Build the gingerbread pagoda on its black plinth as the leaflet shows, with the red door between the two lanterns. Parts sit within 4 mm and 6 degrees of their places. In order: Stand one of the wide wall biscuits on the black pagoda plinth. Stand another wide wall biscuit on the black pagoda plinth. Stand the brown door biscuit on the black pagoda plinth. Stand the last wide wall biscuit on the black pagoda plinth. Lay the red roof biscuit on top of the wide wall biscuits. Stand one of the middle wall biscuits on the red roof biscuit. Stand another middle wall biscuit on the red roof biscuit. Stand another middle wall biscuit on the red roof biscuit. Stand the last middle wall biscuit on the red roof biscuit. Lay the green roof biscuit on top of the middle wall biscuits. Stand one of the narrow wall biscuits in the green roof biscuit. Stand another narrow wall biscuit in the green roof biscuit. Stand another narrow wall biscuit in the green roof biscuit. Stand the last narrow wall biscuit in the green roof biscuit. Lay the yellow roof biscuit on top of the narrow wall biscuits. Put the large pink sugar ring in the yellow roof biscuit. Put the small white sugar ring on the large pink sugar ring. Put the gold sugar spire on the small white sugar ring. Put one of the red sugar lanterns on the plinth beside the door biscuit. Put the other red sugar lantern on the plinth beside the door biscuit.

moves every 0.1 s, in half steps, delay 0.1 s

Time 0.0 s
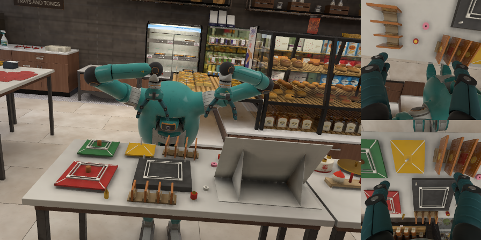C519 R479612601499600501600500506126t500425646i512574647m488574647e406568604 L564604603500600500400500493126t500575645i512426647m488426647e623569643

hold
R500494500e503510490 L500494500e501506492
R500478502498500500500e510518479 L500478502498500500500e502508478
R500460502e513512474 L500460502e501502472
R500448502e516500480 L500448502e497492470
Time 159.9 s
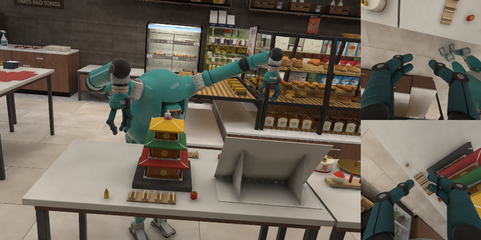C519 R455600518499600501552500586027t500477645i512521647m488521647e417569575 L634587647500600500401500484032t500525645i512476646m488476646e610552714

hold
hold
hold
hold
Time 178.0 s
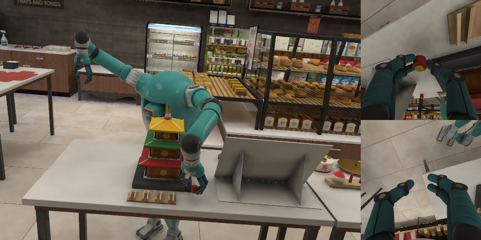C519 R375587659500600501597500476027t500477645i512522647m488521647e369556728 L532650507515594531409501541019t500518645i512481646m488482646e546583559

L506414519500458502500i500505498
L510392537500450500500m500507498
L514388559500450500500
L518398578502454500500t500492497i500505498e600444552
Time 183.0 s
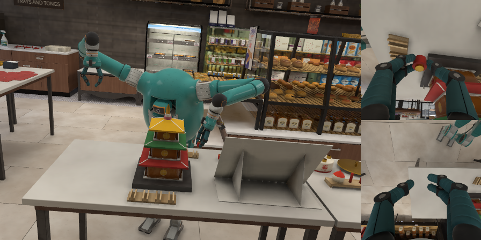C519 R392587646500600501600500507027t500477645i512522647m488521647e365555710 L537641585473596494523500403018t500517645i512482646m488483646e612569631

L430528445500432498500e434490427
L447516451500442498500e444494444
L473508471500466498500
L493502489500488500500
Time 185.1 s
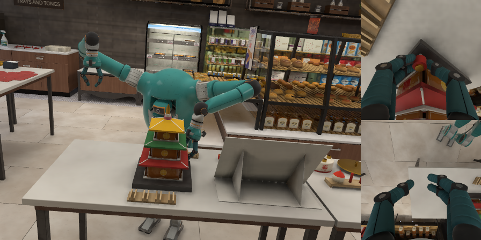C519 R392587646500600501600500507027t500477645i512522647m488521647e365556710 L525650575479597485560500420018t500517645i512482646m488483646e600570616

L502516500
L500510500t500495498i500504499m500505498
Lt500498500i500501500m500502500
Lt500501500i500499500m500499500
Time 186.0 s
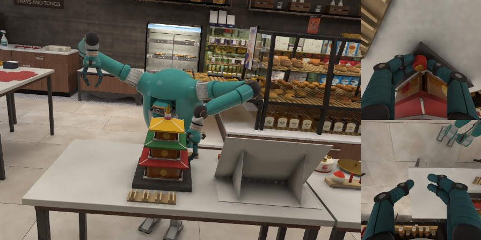C519 R392587646500600501600500507027t500477645i512522647m488521647e365556710 L525653575479597485560500420029t500523646i512476646m488478647e599571616

hold
hold
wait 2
L502500500
L507498505
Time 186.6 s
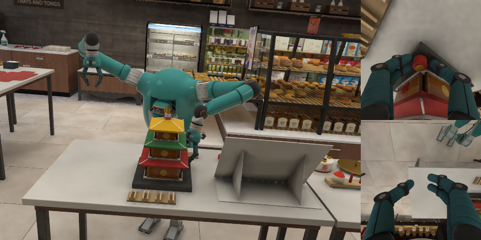C519 R392587646500600501600500507027t500477645i512522647m488521647e365556710 L525653575479597485560500420037t500528646i512474646m488474647e599571616

L511498513
L521496524
L531494531500504500500
L538492532500532502500
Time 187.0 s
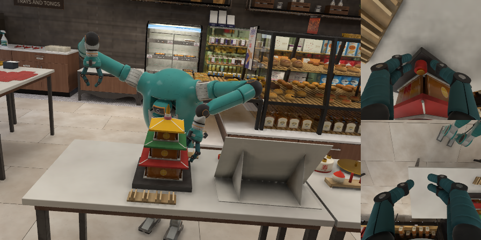C519 R392587646500600501600500507027t500477645i512522647m488521647e365556710 L530652580479597485559500419037t500528646i512474646m488474647e604570620

L541490530498564502500
L547490527498578504500
L549490527500580504500
L551490525500580502500
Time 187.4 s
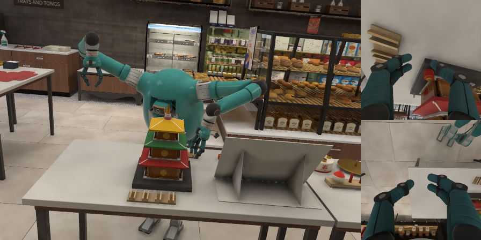C519 R392587646500600501600500507027t500477645i512522647m488521647e365556710 L539650586472596498511501401037t500528646i512474646m488474647e612571630

L549490525498582502500
L549490523500580504500
L549490523500580504500
L549490521500580502500
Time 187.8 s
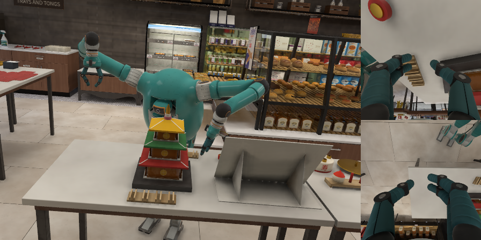C519 R392587646500600501600500507027t500477645i512522647m488521647e365556710 L550648592474595514452500412037t500528646i512474646m488474647e616570635

L549490521502580502500
L550492521502580502500
L550492521502580502500
L550494521502580500500
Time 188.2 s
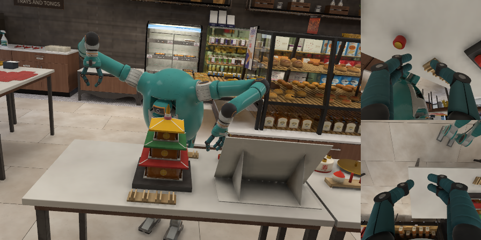C519 R392587646500600501600500507027t500477645i512522647m488521647e365556710 L561646598486595528411500454037t500528646i512474646m488474647e616570636

L548496519502582500500
L538504514502580500500
L527512509502574500500
L515510504502546500500
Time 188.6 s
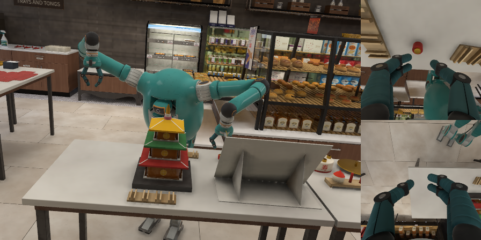C519 R392587646500600501600500507027t500477645i512522647m488521647e365556710 L570646601505594533401501512037t500528646i512474646m488474647e616571635

L504504502502516500500
hold
hold
hold
hold
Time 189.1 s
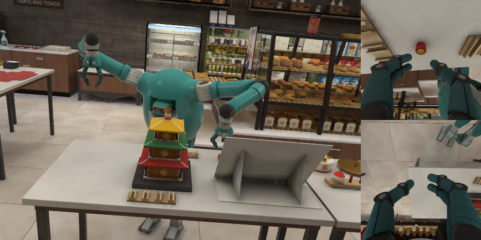C519 R392587646500600501600500507027t500477645i512522647m488521647e365556710 L571647601507594533402501519037t500528646i512474646m488474647e615571634

L498500498
hold
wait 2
L500528500
L500556500t500496500i500504500m500504500
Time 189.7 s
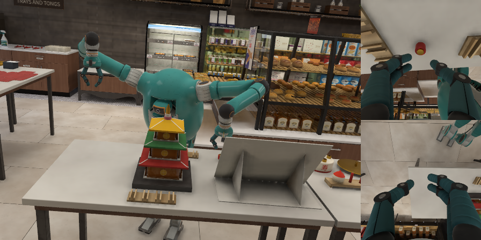C519 R392587646500600501600500507027t500477645i512522647m488521647e365556710 L571648601507594533402501519037t500528646i512474646m488474647e615571634

L500554500t500495500i500505500m500505500
L500538500498500500500t500495500m500505500
L500524500t500495500i500505500m500505500
L500514500t500495500i500505500m500505500
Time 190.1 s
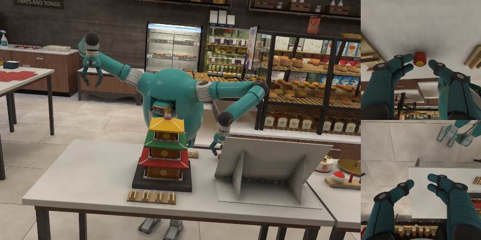C519 R392587646500600501600500507027t500477645i512522647m488521647e365556710 L571657601507594533402501519029t500524645i512478646m488478647e614573631

L500506500t500495500m500505500
Lt500495500i500505500m500505500
L500502500t500499500i500501500m500501500
Lt500496498i500503499m500503498
Lt500493497i500505498m500505498
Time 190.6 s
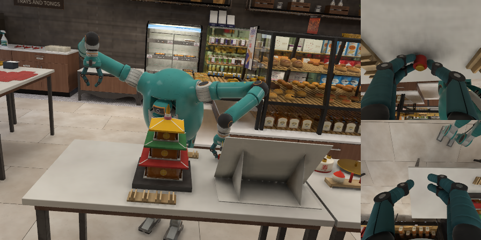C519 R392587646500600501600500507027t500477645i512522647m488521647e365556710 L571659601507594533402501519021t500519646i512482647m488482647e614573631

L500500500t500491497i500506498m500507498
L500492500t500492497
L500482502t500492497i500506498m500507498
L500468502
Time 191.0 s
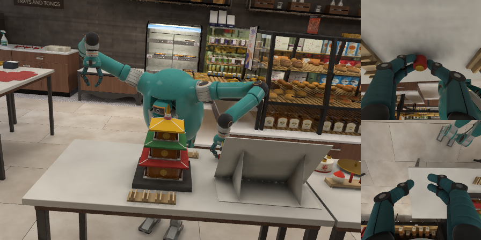C519 R392587646500600501600500507027t500477645i512522647m488521647e365556710 L571659601507594533402501519019t500518645i512482646m488483647e614573631

L500460500
L500472498
L500490500
hold
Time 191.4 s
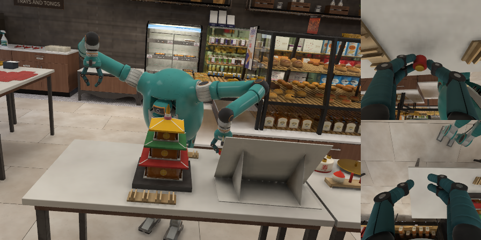C519 R392587646500600501600500507027t500477645i512522647m488521647e365556710 L571652601507594533402501519018t500518645i512482646m488483647e615572633

L500500500
L494498501500504500500
L468488501500520500500
L434480503500538500500
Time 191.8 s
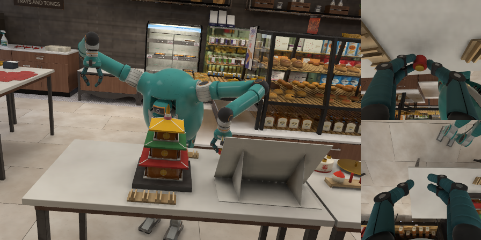C519 R392587646500600501600500507027t500477645i512522647m488521647e365556710 L568651601509594532403501525018t500518645i512482646m488483647e614572631

L400482505500550500500
L378490505498558500500e422510412
L368494506498562500500e399506406
L368494506498566500500e386504410
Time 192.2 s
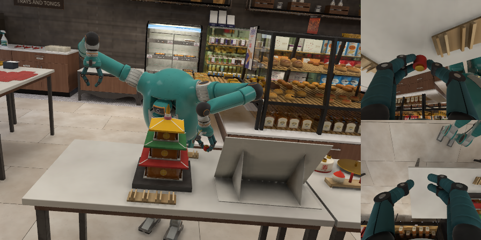C519 R392587646500600501600500507027t500477645i512522647m488521647e365556710 L543648602521594525422501563018t500518645i512482646m488483647e598574613

L370494504498570502500
L367494502498574502500
L367494498500574502500
L369494496500574502500e361506465
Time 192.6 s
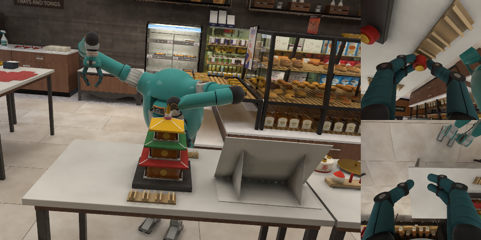C519 R392587646500600501600500507027t500477645i512522647m488521647e365556710 L514647602531595510467501594018t500518645i512482646m488483647e569577599

L370494492498574504500e369502480
L372494488498574504500e377500493
L372492473500572504500
L381492456500570504500
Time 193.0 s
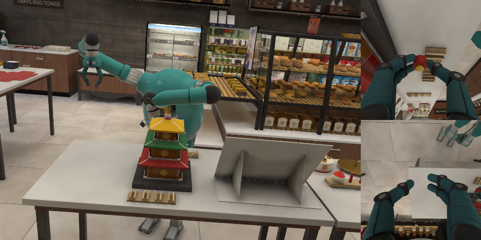C519 R392587646500600501600500507027t500477645i512522647m488521647e365555710 L485645597530595492522501598018t500518645i512482646m488483647e541577596

L406496434500564502500
L435496414498560504500
L479500414498554504500
L514506428500546502500
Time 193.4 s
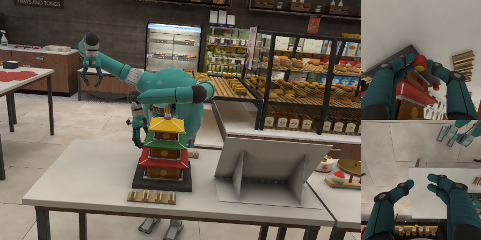C519 R391587646500600501600500507027t500477645i512522647m488521647e365555710 L471644581522596481563501578018t500518645i512482646m488483647e531578597

L521506455500526502500
L510502485
L502498498498502502500
hold
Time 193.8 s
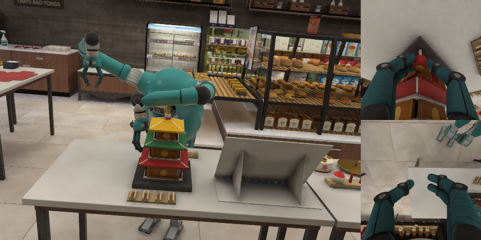C519 R392587646500600501600500507027t500477645i512522647m488521647e365555710 L474645576519596478572502570018t500518645i512482646m488483647e536579597

hold
L502506498502498502500
L502510498502498504500
L502510498502500504500
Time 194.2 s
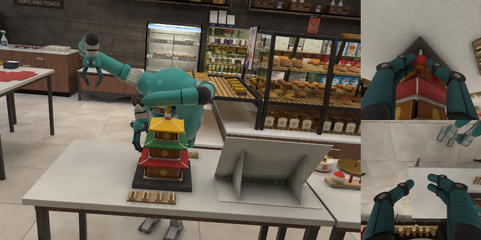C519 R392587646500600501600500507027t500477645i512522647m488521647e365555710 L474646575518596479571502570018t500518645i512482646m488483647e537580596

L500508500
L500510500
L500510500
L500510500
